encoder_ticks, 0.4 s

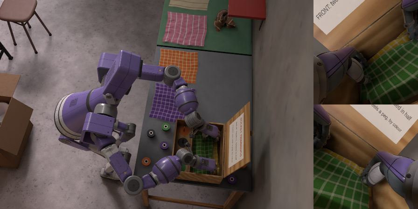R joints 109 53 -76 99 40 -58 56, 671 -232 823, 25 -1 -97, 97 0 25, 0, tips 15 32 124, 21 45 124, 4 45 124, -12 47 122. L joints 121 9 -88 76 47 -75 72, 659 -56 813, 5 0 -100, -100 0 -5, 36, tips 15 -21 124, 21 -72 125, 4 -72 126, -13 -73 122. Torso joints 267. Base. Camera 481 -859 2583, -7 49 -87, 99 14 -1
3289,2655,1186,3175,2501,1391,2681,0,15,32,124,21,45,124,4,45,124,-12,47,122,3423,2150,1042,2910,2585,1194,2868,36,15,-21,124,21,-72,125,4,-72,126,-13,-73,122,267,0,0,2048

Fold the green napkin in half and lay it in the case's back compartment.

3290,2655,1187,3175,2501,1391,2680,0,16,39,122,20,42,122,4,44,124,-12,47,122,3428,2137,1039,2875,2624,1199,2843,36,15,-21,124,21,-72,125,4,-72,126,-13,-73,122,267,0,0,2048
